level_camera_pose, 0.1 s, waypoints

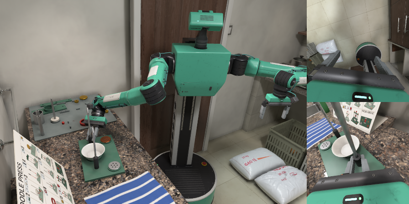R -297 757 982, -13 56 -82, -99 1 16, 20. L 641 626 1045, 0 100 0, -100 0 -7, 110. Base. Camera 814, 2 47 88, 100 -3 0
R426689495487556418401501516020 L660656511500600500400500493110 B500500500

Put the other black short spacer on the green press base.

R425689495487557419401501516060
